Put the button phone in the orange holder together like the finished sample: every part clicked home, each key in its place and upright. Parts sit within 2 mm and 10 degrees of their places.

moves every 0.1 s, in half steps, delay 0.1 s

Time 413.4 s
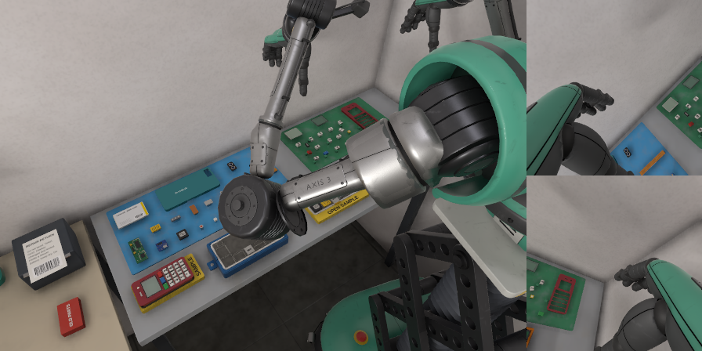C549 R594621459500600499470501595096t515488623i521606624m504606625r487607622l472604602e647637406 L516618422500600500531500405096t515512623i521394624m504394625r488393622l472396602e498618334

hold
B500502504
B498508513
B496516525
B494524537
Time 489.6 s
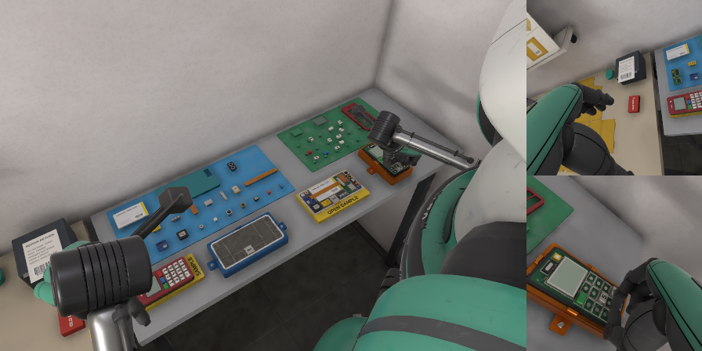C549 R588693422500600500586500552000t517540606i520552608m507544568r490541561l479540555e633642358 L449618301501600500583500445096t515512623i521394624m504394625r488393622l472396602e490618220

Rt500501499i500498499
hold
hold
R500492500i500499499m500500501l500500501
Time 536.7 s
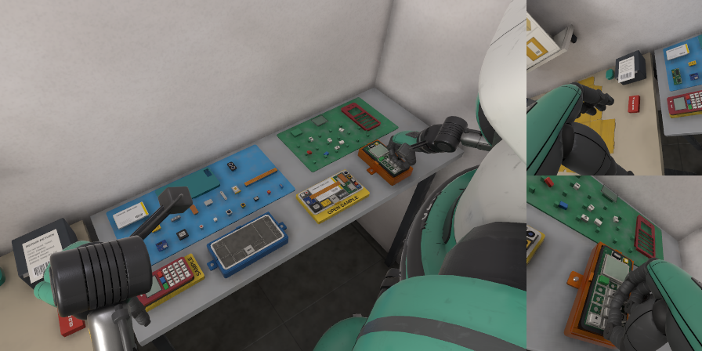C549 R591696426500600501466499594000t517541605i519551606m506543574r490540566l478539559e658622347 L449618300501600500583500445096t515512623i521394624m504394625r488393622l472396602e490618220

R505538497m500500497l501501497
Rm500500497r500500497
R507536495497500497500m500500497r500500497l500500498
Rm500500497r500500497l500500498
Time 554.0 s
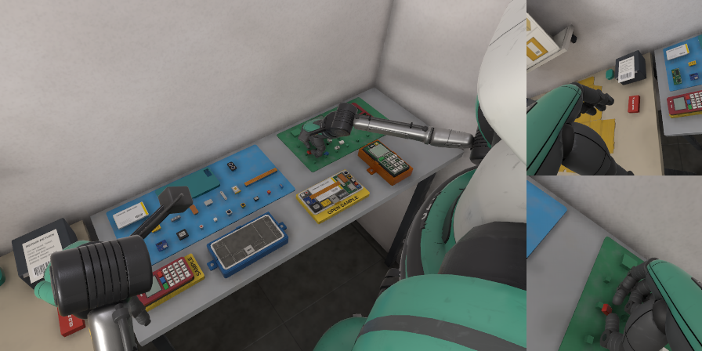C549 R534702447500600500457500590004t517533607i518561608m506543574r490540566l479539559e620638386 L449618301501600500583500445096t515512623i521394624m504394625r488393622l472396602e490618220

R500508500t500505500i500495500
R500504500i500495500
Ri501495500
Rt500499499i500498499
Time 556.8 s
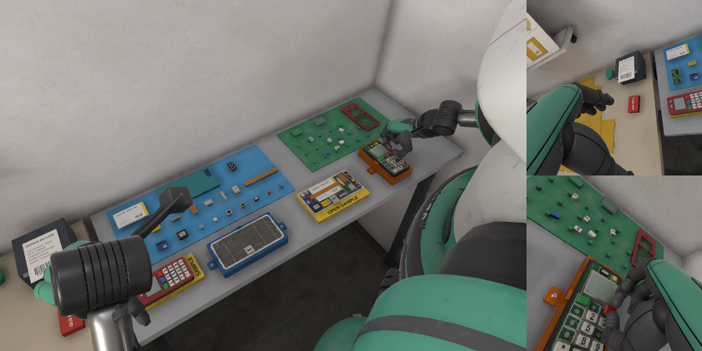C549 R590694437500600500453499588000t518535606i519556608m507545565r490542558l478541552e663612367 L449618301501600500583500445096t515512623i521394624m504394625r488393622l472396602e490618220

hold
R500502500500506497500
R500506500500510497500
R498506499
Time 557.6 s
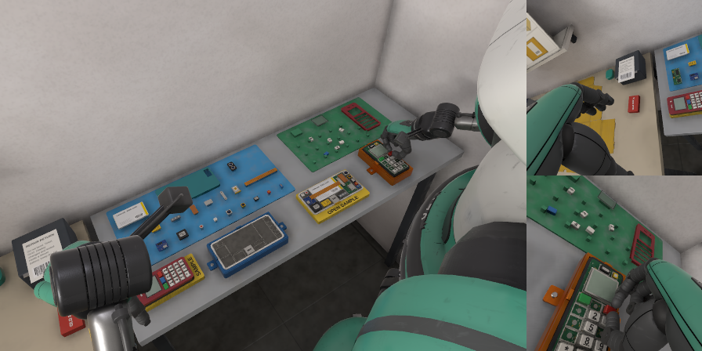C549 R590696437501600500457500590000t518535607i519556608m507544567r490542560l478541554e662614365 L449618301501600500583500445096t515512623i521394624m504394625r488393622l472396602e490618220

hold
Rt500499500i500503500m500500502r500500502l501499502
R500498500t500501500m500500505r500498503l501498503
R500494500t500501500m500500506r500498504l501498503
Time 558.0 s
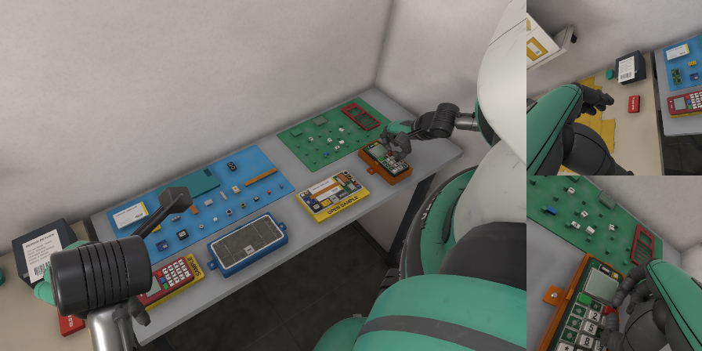C549 R590695437501600500457500590002t518534607i519559608m507544568r490542560l479540555e662614365 L449618301501600500583500445096t515512623i521394624m504394625r488393622l472396602e490618220

R500488500500502500500t500503500i500497500m500500506r500499505l500500504
R500490500500514500500t500505500i500495500e495510490
R500496500500530500500i500495500e484534475
R500500500500552500500i501495500l500500501
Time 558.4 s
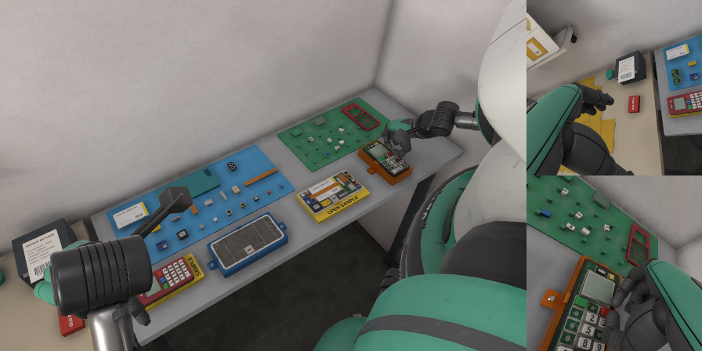C549 R590694437501600500463500593000t518537607i519556608m507543574r490540566l479539559e662615365 L449618301501600500583500445096t515512623i521394624m504394625r488393622l472396602e490618220

R500500500500572500500i501496500
R499498502500580500500t500503500e429584459
R497498500500582500500t500504500
R500500500501582498500t500500499i500498499
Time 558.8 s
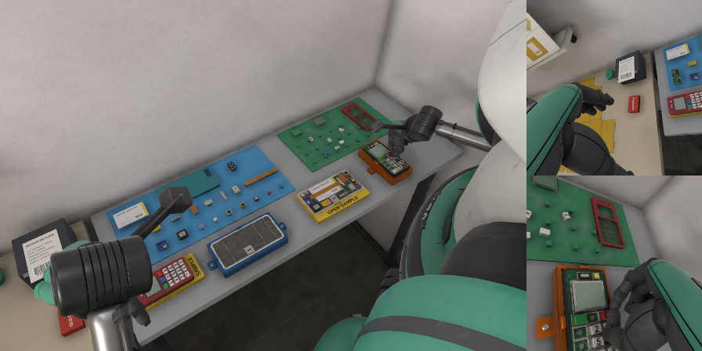C549 R590694437500600500514500599000t518540607i519552609m507544575r490540566l479539559e651630355 L449618301500600500583500445096t515512623i521394624m504394625r488393622l472396602e490618220

R500500500501584498500t500502498i500496498m500500498r500500499l500500499e412560500
R500500500498584499500m500500497r500500497l500500498
R500500500498578499500m500500497l501500497
R498502493500562497500m500500497r500500497
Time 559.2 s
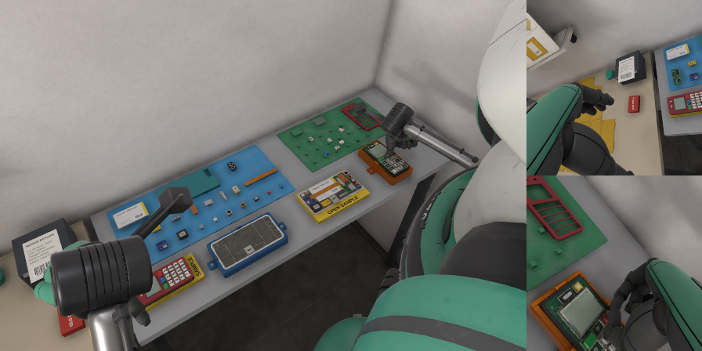C549 R590694437500600500569500573000t517540606i519551608m507544572r490540564l478539558e632643354 L449618301501600500583500445096t515512623i521394624m504394625r488393622l472396602e490618220

R499506486501542498500m500500497r500501498l501501498e467512511
R501510490500520500500r500501498e492502509
R503514497498508499500m500500498l500501499e499500507
R501518498500510500500e496498510
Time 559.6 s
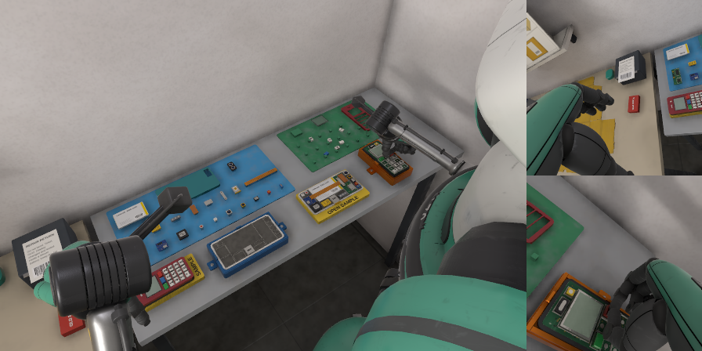C549 R590696435501600500586499552000t517540606i519551607m507544569r490541561l479540556e623647356 L449618301501600500583500445096t515512623i521394624m504394625r488393622l472396602e490618220

R501522498500514500500t501503498i501497498e492502509
R501528498497510500500t501505498i501496498m500500498r499501498l500500498
R501532498m500500497r500500497
R501532498
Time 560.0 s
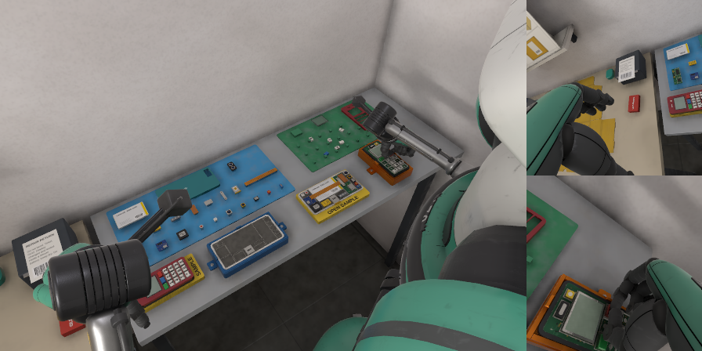C549 R590697435501600502589499545000t517540604i520550605m507544567r490541560l479540554e622647357 L449618300501600500583500445096t515512623i521394624m504394625r488393622l472396602e490618220

Rm500500497r500501497l500501498
Rm500501498
hold
R501528498m500501499l500500499
R501508498t501503501i500498501m500500502r500500501l500500501
R497488500496496499500t500499502i499504502m499500506r500500504
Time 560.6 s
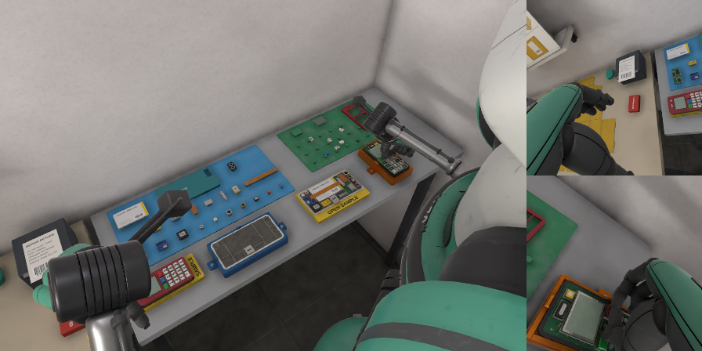C549 R590697435501600502589499545000t517540604i520551605m507545564r490542557l478541552e622647357 L449618300501600501583500445096t515512623i521394624m504394625r488393622l472396602e490618220

R482480511500480500500t500491503i498512502m499499510r500498508l500499505
R463478521503460503500m500499508
R442484529506442505500t500493501m500499504e529484525
R427490537508428507500m500500502r500500502l500500502e535480533
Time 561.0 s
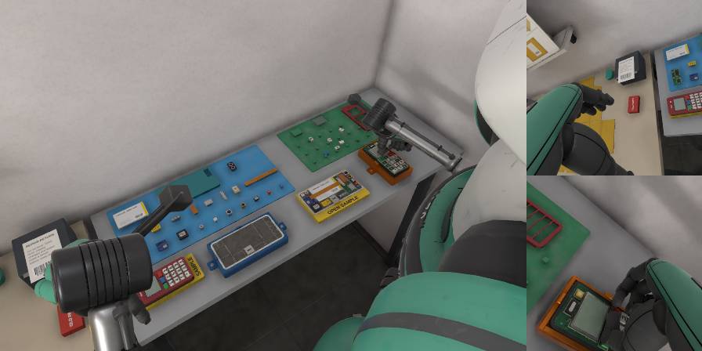C549 R585693438499600501578500562005t518532607i518561608m506544573r490540564l478540556e625646360 L449618301501600500583500445096t515512623i521394624m504394625r488393622l472396602e490618221

R419494546506418508500t500499499e535478539
R415498548505414510500r500500501l500500502e531474546
R414500549505412512500l501499502e528470556
R411504550502410513500e521464567
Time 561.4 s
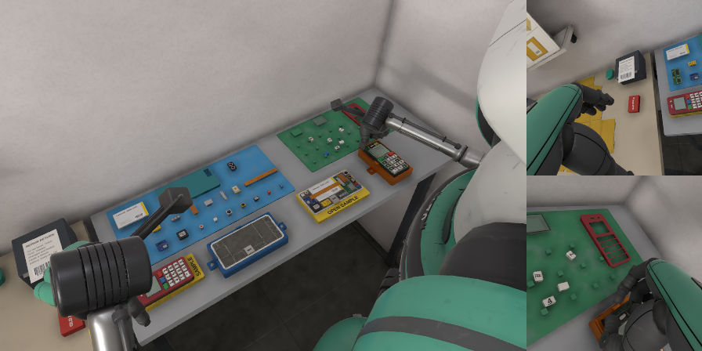C549 R569692446493600503537500593007t518531606i518563608m506544574r490540566l478540558e630642367 L449618301501600500583500445096t515512623i521394624m504394625r488393622l472396602e490618220

R411506550499410513500e509460580
R412508548498414514500e494454591
R422512546497422513500
R435514541498434511500
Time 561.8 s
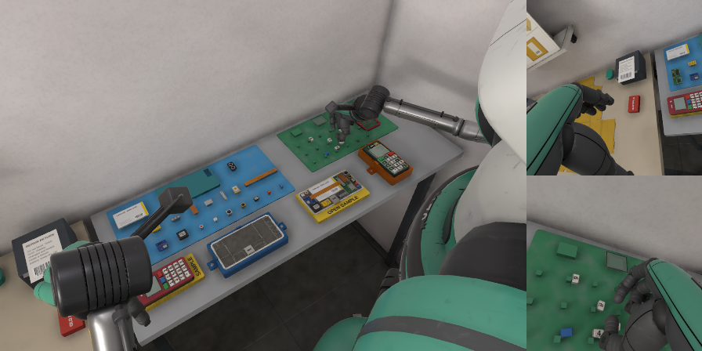C549 R550694456486599495473501596007t518531606i518563608m506544574r490540566l479539559e631634384 L449618301501600500583500445096t515512623i521394624m504394625r488393622l472396602e490618220

R452518533498452509500
R470520522499468507500
R485512511499484504500
hold
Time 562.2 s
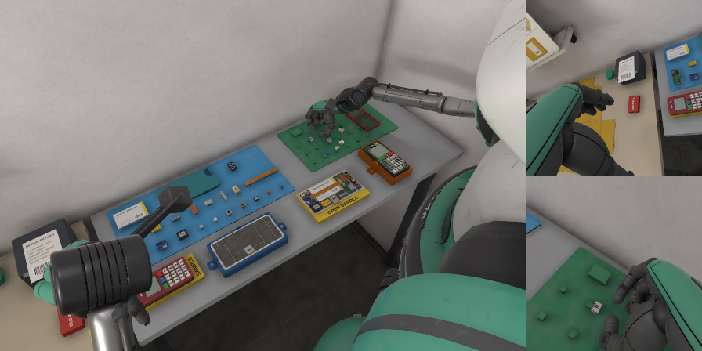C549 R539699463484598486438501578007t518531606i518563608m506544574r490540566l479539559e623628398 L449618301501600500583500445096t515512623i521394624m504394625r488393622l472396602e490618220

hold
hold
R488510489502498501500
R478520483502496501500
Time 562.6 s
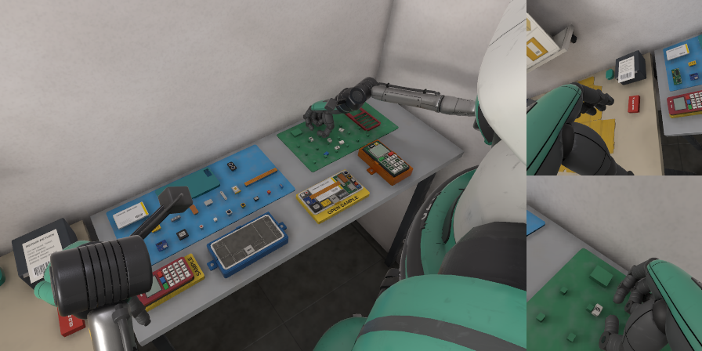C549 R539699464483598486438501578007t518531606i518563608m506544574r490540566l479539559e623628398 L449618301501600500583500445096t515512623i521394624m504394625r488393622l472396602e490618220

R484522488
R495514496t500503500i500497500
R500508497t500505500i500495500
hold
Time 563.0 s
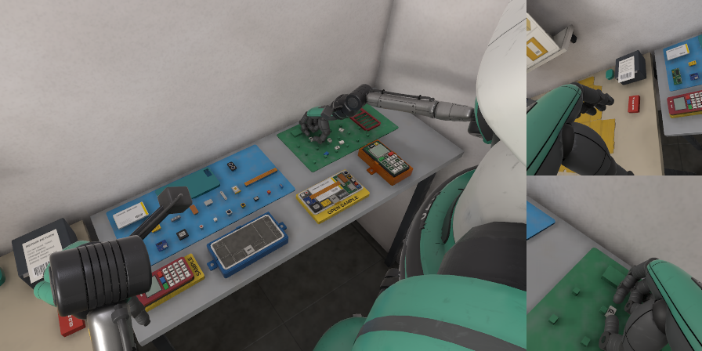C549 R536703461483598486436500577007t518531606i518562608m506544574r490540566l479539559e620630397 L449618301501600500583500445096t515512623i521394624m504394625r488393622l472396602e490618220

R500500500i501495500
Rt500498499i500499499
Rt501501498i501496498m500500498r500500499l500500499
Rt501503497i501496497m500500497r500500497l500500497
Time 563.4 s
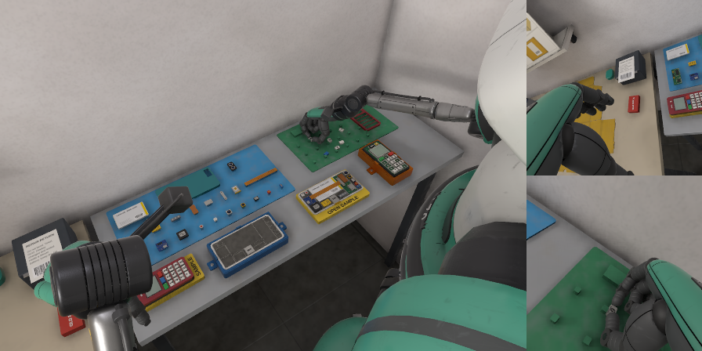C549 R536703461483598486436500577003t517533606i518559608m506544574r490540566l479539559e620630396 L449618301501600500583500445096t515512623i521394624m504394625r488393622l472396602e490618220

Rm500500497l501500497
Rt500505498i501495498m500500497r500500497
Rm500500497r500500497l501501498
R500498500m500500497l500500498
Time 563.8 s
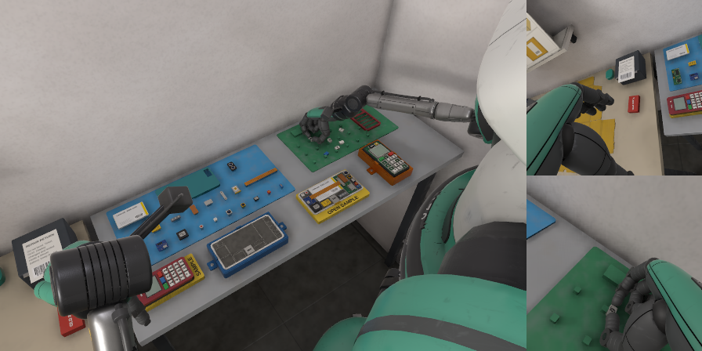C549 R536703461483598486436500577002t518534606i519558608m506544571r490540563l479539557e620630396 L449618301501600500583500445096t515512623i521394624m504394625r488393622l472396602e490618220

R500490500m500500497r500500497l500500498
R503478500500498500500m500500497r500500497l500500498
R515466492500490500500
R531458482500478500500m500500497r500501497l500501498
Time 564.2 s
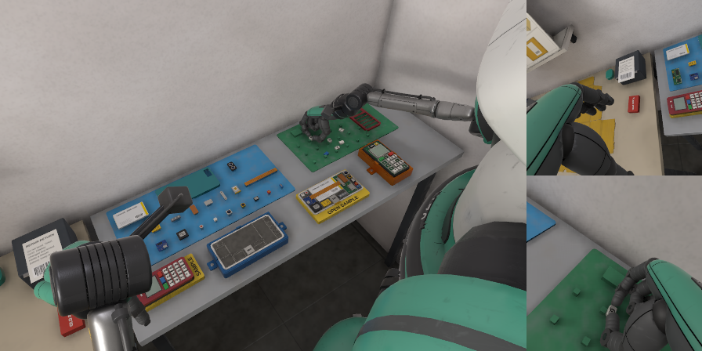C549 R536700461483598486435500576002t518534606i519558608m506544567r490540559l479540554e623628397 L449618301501600500583500445096t515512623i521394624m504394625r488393622l472396602e490618220

R556462470500458500500
R577470458498442499500
R590476452498432499500m500501498r499501499l500501499e559458496
R595480450499426502500
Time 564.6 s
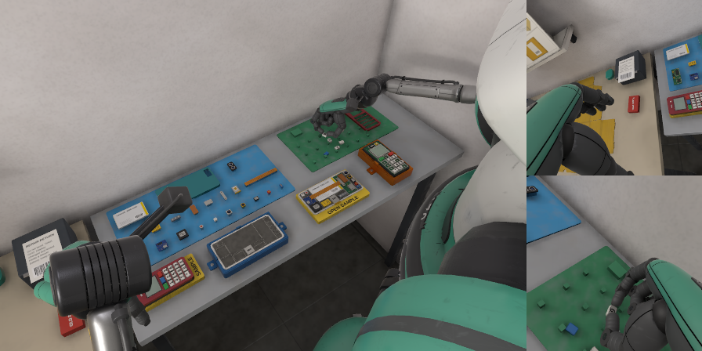C549 R547693455488598483417500556002t518534606i519558608m506544564r490541557l479541552e634619399 L449618301501600500583500445096t515512623i521394624m504394625r488393622l472396602e490618220

R597488447499424502500
R599492446497424500500r500502499
R599498446498422499500
R597502447498424499500
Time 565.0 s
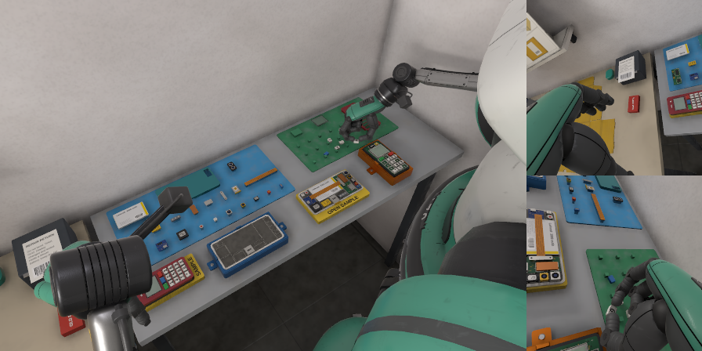C549 R568690443499598479400500505003t518534606i519558608m506545563r490542556l478542551e643614396 L449618301501600500583500445096t515512623i521394624m504394625r488393622l472396602e490618220

R588508452498432499500
R577512458497442500500e511482502
R556516470498458499500
R537516479498472499500
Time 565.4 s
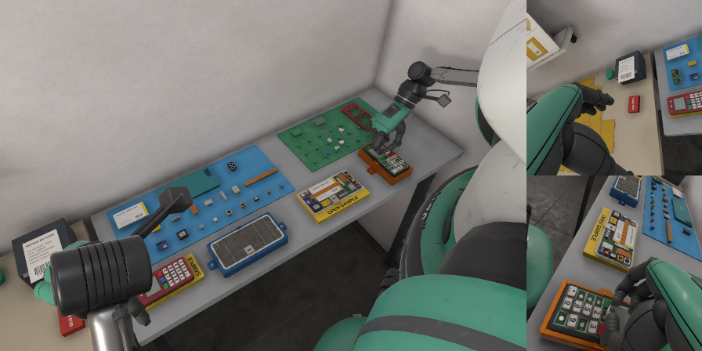C549 R587691433509598481410500456003t518534606i519558608m506545563r490543556l478542551e647611395 L449618301501600500583500445096t515512623i521394624m504394625r488393622l472396602e490618220

R519510490498486499500
R505504497
hold
hold
